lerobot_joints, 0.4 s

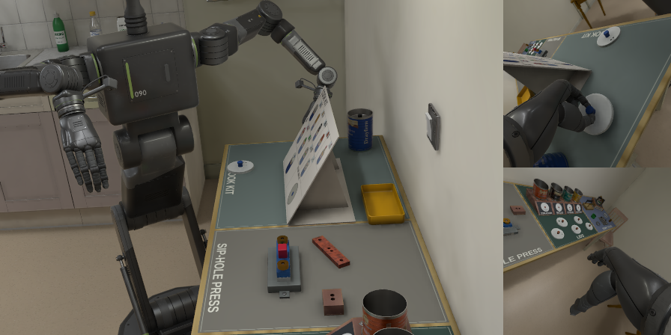R joints 112 56 -100 98 -102 69 -135, 536 -282 336, 0 1 -100, 100 0 0, 96, tips 15 -12 123, 21 106 124, 4 106 125, -13 107 122, -28 104 102. L joints 82 125 -125 96 137 -56 -117, 62 539 38, 0 0 -100, -54 84 0, 4, tips 15 -33 124, 15 -61 125, 7 -44 64, -10 -41 57, -22 -41 52. Torso joints 391. Base. Camera 1829 -467 925, -83 36 -43, 43 90 -8
{"right_j1.pos": 111.6, "right_j2.pos": 56.4, "right_j3.pos": -99.7, "right_j4.pos": 98.5, "right_j5.pos": -102.3, "right_j6.pos": 68.8, "right_j7.pos": -134.7, "right_grip.pos": 100, "right_thumb_x.pos": 15.0, "right_thumb_y.pos": -12.0, "right_thumb_z.pos": 123.1, "right_index_x.pos": 21.1, "right_index_y.pos": 105.6, "right_index_z.pos": 124.2, "right_middle_x.pos": 4.0, "right_middle_y.pos": 106.3, "right_middle_z.pos": 125.3, "right_ring_x.pos": -12.5, "right_ring_y.pos": 106.7, "right_ring_z.pos": 121.6, "right_little_x.pos": -28.1, "right_little_y.pos": 104.4, "right_little_z.pos": 102.2, "left_j1.pos": 81.6, "left_j2.pos": 125.0, "left_j3.pos": -124.8, "left_j4.pos": 96.1, "left_j5.pos": 137.0, "left_j6.pos": -56.4, "left_j7.pos": -117.4, "left_grip.pos": 4, "left_thumb_x.pos": 15.1, "left_thumb_y.pos": -33.5, "left_thumb_z.pos": 124.3, "left_index_x.pos": 15.4, "left_index_y.pos": -61.0, "left_index_z.pos": 125.3, "left_middle_x.pos": 6.9, "left_middle_y.pos": -43.9, "left_middle_z.pos": 63.7, "left_ring_x.pos": -9.7, "left_ring_y.pos": -40.8, "left_ring_z.pos": 57.1, "left_little_x.pos": -21.5, "left_little_y.pos": -40.6, "left_little_z.pos": 51.9, "t1.pos": 390.6, "forward.pos": 0.0, "left.pos": 0.0, "turn_left.pos": 0.0}

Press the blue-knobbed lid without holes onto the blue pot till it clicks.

{"right_j1.pos": 111.5, "right_j2.pos": 56.4, "right_j3.pos": -99.8, "right_j4.pos": 98.5, "right_j5.pos": -102.4, "right_j6.pos": 68.7, "right_j7.pos": -134.6, "right_grip.pos": 100, "right_thumb_x.pos": 14.9, "right_thumb_y.pos": -12.0, "right_thumb_z.pos": 123.1, "right_index_x.pos": 21.1, "right_index_y.pos": 105.6, "right_index_z.pos": 124.2, "right_middle_x.pos": 3.9, "right_middle_y.pos": 106.3, "right_middle_z.pos": 125.3, "right_ring_x.pos": -12.6, "right_ring_y.pos": 106.7, "right_ring_z.pos": 121.6, "right_little_x.pos": -28.2, "right_little_y.pos": 104.3, "right_little_z.pos": 102.2, "left_j1.pos": 74.0, "left_j2.pos": 130.5, "left_j3.pos": -108.2, "left_j4.pos": 100.5, "left_j5.pos": 138.5, "left_j6.pos": -60.3, "left_j7.pos": -104.0, "left_grip.pos": 0, "left_thumb_x.pos": 16.1, "left_thumb_y.pos": -44.5, "left_thumb_z.pos": 120.8, "left_index_x.pos": 17.4, "left_index_y.pos": -51.0, "left_index_z.pos": 121.8, "left_middle_x.pos": 6.9, "left_middle_y.pos": -44.9, "left_middle_z.pos": 63.1, "left_ring_x.pos": -10.2, "left_ring_y.pos": -42.5, "left_ring_z.pos": 55.9, "left_little_x.pos": -21.5, "left_little_y.pos": -41.4, "left_little_z.pos": 51.2, "t1.pos": 391.3, "forward.pos": -0.1, "left.pos": 0.0, "turn_left.pos": 0.0}
